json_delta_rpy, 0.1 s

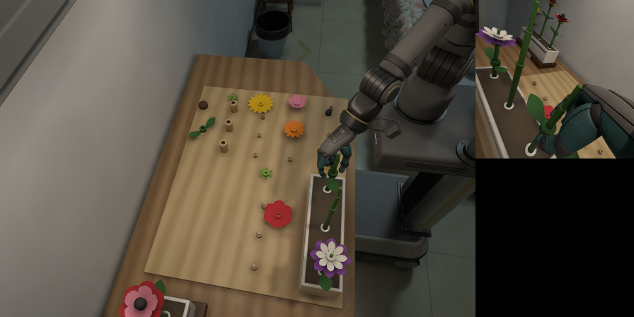R 315 318 178, -14 30 -95, 89 45 1, 19, tips 13 18 104, 13 61 105, 6 36 62. Base. Camera 415 735 878, 16 -51 -85, -98 -18 -7

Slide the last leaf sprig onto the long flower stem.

{"arm": {"position": {"x": 0.1, "y": -0.1, "z": 3.8}}}
